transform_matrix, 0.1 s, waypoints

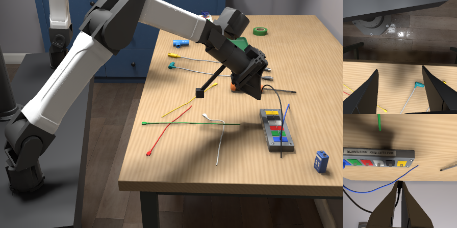R 618 -60 881, 77 -8 -63, 17 98 8, 9. L 285 286 992, -11 2 -99, 5 100 1, 75. Camera 283 -933 1369, 10 85 -51, 99 -13 -2
right matrix: -0.610 0.166 0.774 0.618 0.167 0.983 -0.079 -0.060 -0.774 0.081 -0.628 0.881; gripper: 0.009
left matrix: -0.993 0.050 -0.107 0.285 0.049 0.999 0.015 0.286 0.107 0.010 -0.994 0.992; gripper: 0.075

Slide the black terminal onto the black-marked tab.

right matrix: -0.571 0.176 0.802 0.632 0.140 0.983 -0.116 -0.070 -0.809 0.046 -0.587 0.874; gripper: 0.004
